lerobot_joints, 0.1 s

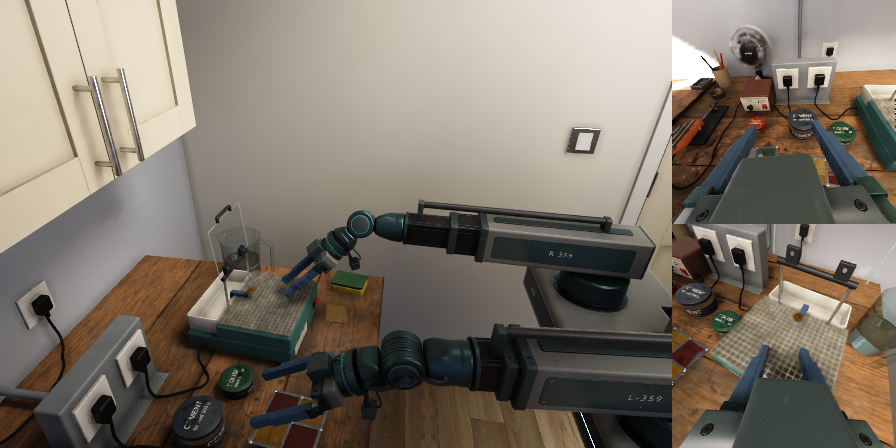R joints 3 42 76 24 -45 -33, 739 -141 137, 72 25 -65, 33 -94 0, 44. L joints 4 2 15 -2 -25 2, 683 221 192, 90 8 -42, 9 -100 1, 80. Torso joints 664. Camera 496 663 778, 13 -86 -49, -99 -15 0
{"right_j1.pos": 3.5, "right_j2.pos": 41.9, "right_j3.pos": 75.8, "right_j4.pos": 24.4, "right_j5.pos": -45.5, "right_j6.pos": -32.8, "right_grip.pos": 55, "left_j1.pos": 4.4, "left_j2.pos": 2.3, "left_j3.pos": 15.2, "left_j4.pos": -1.6, "left_j5.pos": -24.8, "left_j6.pos": 2.4, "left_grip.pos": 100, "t1.pos": 663.5}

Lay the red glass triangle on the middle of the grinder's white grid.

{"right_j1.pos": -2.0, "right_j2.pos": 19.2, "right_j3.pos": 52.7, "right_j4.pos": 9.2, "right_j5.pos": -40.7, "right_j6.pos": -12.0, "right_grip.pos": 62, "left_j1.pos": 4.4, "left_j2.pos": 2.2, "left_j3.pos": 15.2, "left_j4.pos": -1.5, "left_j5.pos": -24.8, "left_j6.pos": 2.4, "left_grip.pos": 100, "t1.pos": 663.5}
